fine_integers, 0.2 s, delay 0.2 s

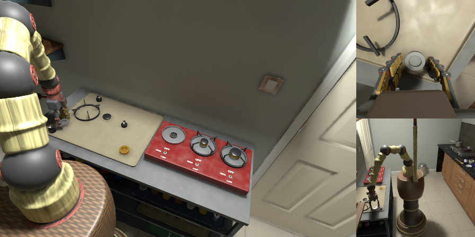R 477 366 31, 1 0 -100, -94 -35 -1, 68. Base. Camera -166 -377 912, 72 11 -68, 28 -95 14
47655,36628,3095,-25701,17918,-56,6755,0,0,0

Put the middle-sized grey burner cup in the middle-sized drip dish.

47678,36632,2997,-25689,17909,-67,4155,1,2,4
